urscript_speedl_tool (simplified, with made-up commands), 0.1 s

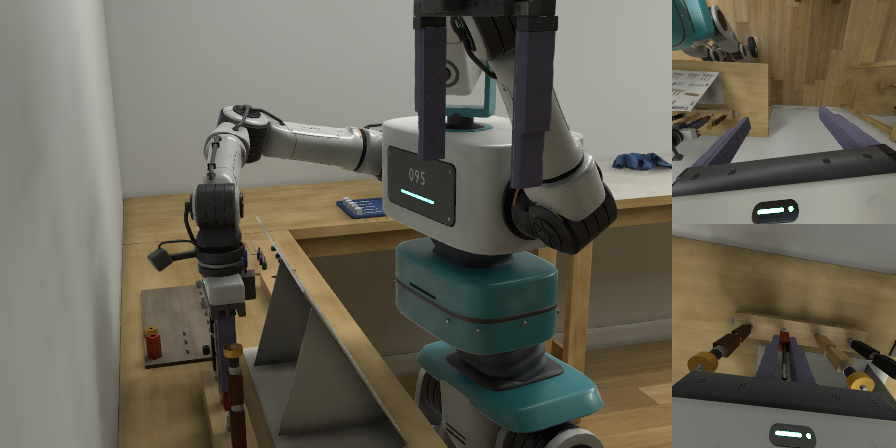R -169 515 1036, 0 100 0, -25 0 97, 18. L 116 127 660, 0 100 0, 42 0 -91, 128. Base. Camera 635, -1 27 96, 100 2 0

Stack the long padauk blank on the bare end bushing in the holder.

right: speedl(in_tool([0.000, 0.003, 0.048, 0.00, 0.00, 0.00]), a=5)
right: rq_move(255)
left: speedl(in_tool([0.000, 0.000, 0.000, 0.00, 0.00, 0.00]), a=5)
left: rq_move(0)
set_base([0.000, 0.000, 0.00])
